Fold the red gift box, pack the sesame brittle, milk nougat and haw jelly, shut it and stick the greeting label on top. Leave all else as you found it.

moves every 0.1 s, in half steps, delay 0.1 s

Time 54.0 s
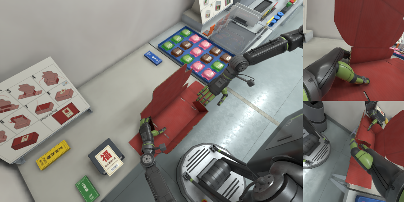C561 R587691364514598511421517441040t574592559i526643596m505651604r480646595l460624584e664609392 L504701327548555569562534429090t537509622i520399626m504409626r488393622l472395602e528663215

R466444492504486494500i501501499m499502498e456466502
R489430524496496506500i501501500m501501500e516472501
R505446560487504511500i501500500e556488501
R514474589485506515500i501500500m501499501
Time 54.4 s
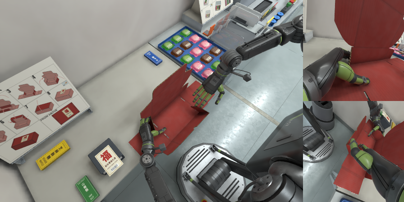C561 R579679363517597517430524433042t574592559i527644597m503654601r482645597l460624584e655603393 L504701327548555569562534429090t537509622i521399626m504409626r488393622l472395602e528663215

R515500603485506515500i500500499
R515516609485506515500i500501499
R515524609485506515500 L506524502
R511530603489506514500
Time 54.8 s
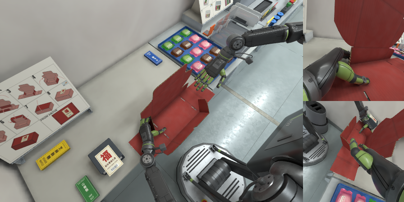C561 R582677383506600505425508435041t574592559i527643596m504653602r482645597l460624584e666607392 L504701327548555569562534429089t537509622i520399626m504409626r488393622l472395602e528663215

R498550590491510512500
R484568577494514510500e464544498
R477578569496514508500e448546498
R475576563498514506500
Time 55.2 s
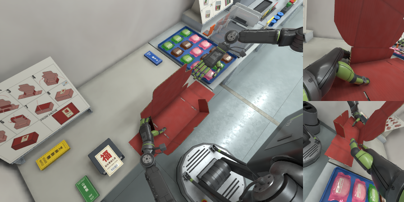C561 R583687403497600497420496440041t574592559i527644596m504653602r482645597l460624584e664616391 L504701327548555569562534429090t537509622i520399626m504409626r488393622l472395602e528663215

R484548537
R495516512500504500500
hold
hold
